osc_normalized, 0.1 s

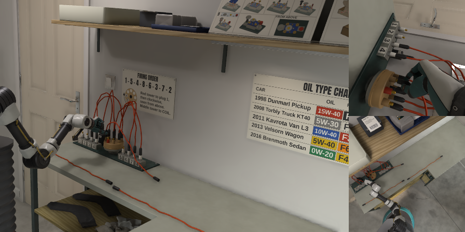R 636 -335 931, 65 -56 -51, 68 73 7, 2, tips 15 34 124, 16 58 126, 7 45 62, -10 43 56, -22 42 50. Base. Camera -1206 -1438 1595, 91 34 -25, 36 -93 6

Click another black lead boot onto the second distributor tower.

[-0.007, -0.003, -0.020, 0.033, -0.036, 0.000, 1.00, 0.000, 0.000, 0.000, 0.000, 0.000, 0.000, 0.000, 0.000, 0.000, 0.000, 0.000, 0.000, 0.000, 0.000, 0.000, 0.000, 0.000, 0.000]
